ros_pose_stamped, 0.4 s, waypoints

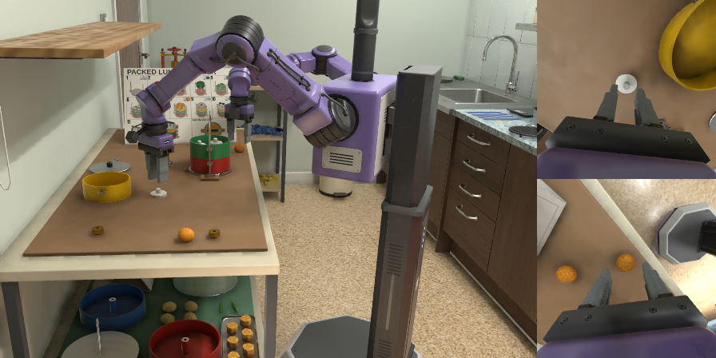R 519 -161 64, 0 0 -100, -100 1 0, 54. L 520 328 67, 0 -1 -100, 96 -26 0, 32. Base. Camera -304 1433 536, 38 -86 -33, -91 -41 2
right_pose: {position: {x: 0.5194, y: -0.1606, z: 0.0635}, orientation: {x: -0.703, y: 0.711, z: 0.002, w: 0.002}}
right_gripper: {position: 0.0544}
left_pose: {position: {x: 0.5201, y: 0.3280, z: 0.0672}, orientation: {x: 0.795, y: 0.606, z: -0.003, w: 0.001}}
left_gripper: {position: 0.0317}
base: {forward: 0.0000, left: 0.0000, turn_left: 0.000}

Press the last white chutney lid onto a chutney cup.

right_pose: {position: {x: 0.5190, y: -0.1606, z: 0.0638}, orientation: {x: -0.703, y: 0.711, z: 0.002, w: 0.002}}
left_pose: {position: {x: 0.5194, y: 0.3274, z: 0.0649}, orientation: {x: 0.795, y: 0.607, z: -0.001, w: 0.001}}
